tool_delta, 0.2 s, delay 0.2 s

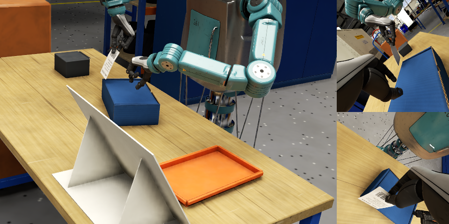R -142 569 1832, -33 91 -24, 91 38 18, 0, tips 15 41 124, 17 49 125, 6 45 62. L -59 625 1667, -27 93 26, 67 37 -64, 10, tips 15 -29 125, 15 -64 125, 6 -43 74. Base. Camera 765, 4 40 92, 100 -9 0

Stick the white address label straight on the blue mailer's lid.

R423528507497503511501t505529486i505472485m500500500 L500500500500500500501t500500499i500499500m500500499
